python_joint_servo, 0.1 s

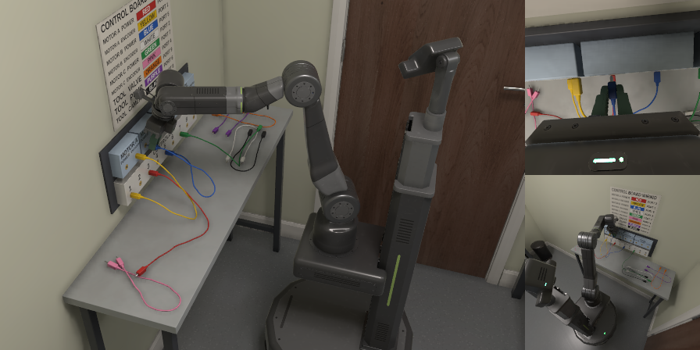R joints -20 26 63 -7 73 22, 630 112 216, 33 -1 -94, -1 -100 0, 13. Torso joints 274. Base. Camera -84 1382 1177, 22 -77 -60, -96 -29 1
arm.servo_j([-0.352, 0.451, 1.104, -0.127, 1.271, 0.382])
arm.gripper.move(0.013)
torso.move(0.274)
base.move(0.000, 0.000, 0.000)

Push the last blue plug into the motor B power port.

arm.servo_j([-0.349, 0.461, 1.089, -0.125, 1.275, 0.377])
arm.gripper.move(0.000)
